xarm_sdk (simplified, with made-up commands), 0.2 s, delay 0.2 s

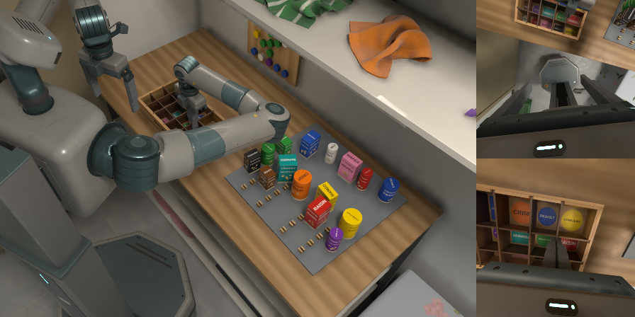R 519 -85 56, 0 0 -100, -39 -92 0, 3. L 284 11 339, 0 0 -100, 0 -100 0, 128. Base. Camera -333 -711 1177, 55 28 -79, 46 -89 0
right.set_servo_cartesian([519.5, -85.1, 56.3, -179.9, 0.1, -22.8])
right.set_gripper_position(18)
left.set_servo_cartesian([283.8, 11.1, 338.9, -179.9, 0.1, 0.0])
left.set_gripper_position(850)
base.move(0.0, 0.0, 0.0)

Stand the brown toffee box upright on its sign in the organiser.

right.set_servo_cartesian([520.2, -85.5, 63.3, -179.9, 0.0, -22.9])
right.set_gripper_position(91)
left.set_servo_cartesian([284.0, 11.0, 338.9, -180.0, 0.1, 0.0])
